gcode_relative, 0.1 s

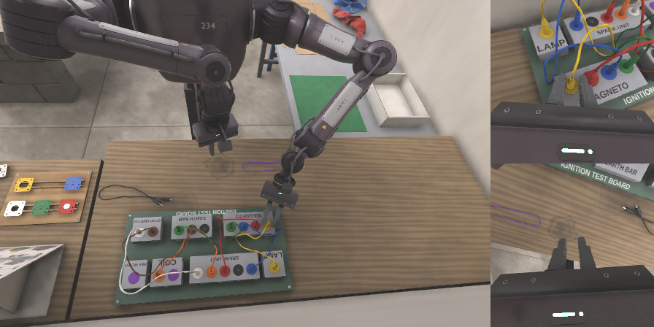R 361 45 1085, 0 0 -100, 34 -94 0, 18. L 544 204 936, 68 -33 -66, -43 -90 0, 20. Base. Camera 769 37 1722, -49 12 -87, 9 99 9

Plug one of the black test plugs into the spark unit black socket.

T1 G91 G1 X1.8 Y-11.3 Z-4.0 A0.0 B0.0 C-2.5 S18.1
T2 G91 G1 X-3.5 Y3.0 Z6.9
